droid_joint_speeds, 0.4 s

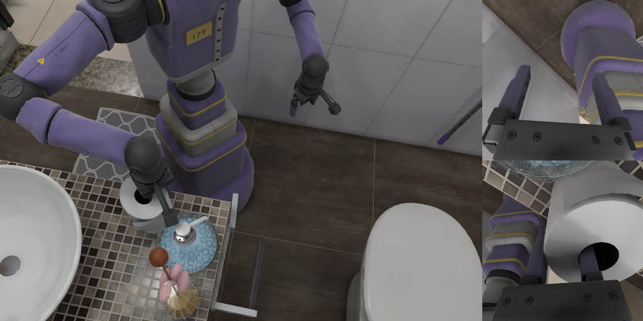R joints 92 76 -102 117 83 -78 42, 303 -266 465, -1 0 -100, -1 -100 0, 29. L joints -9 41 -16 110 33 -83 25, 226 235 290, 0 0 -100, 0 -100 0, 68. Torso joints 349. Camera 632 -315 1228, -34 28 -90, 57 82 4

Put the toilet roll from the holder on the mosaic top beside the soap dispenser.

[-0.01, -0.01, 0.01, 0.00, 0.00, 0.00, 0.01, 0.70, 0.00, 0.00, 0.00, 0.00, 0.00, 0.00, 0.00, 0.00, 0.000]
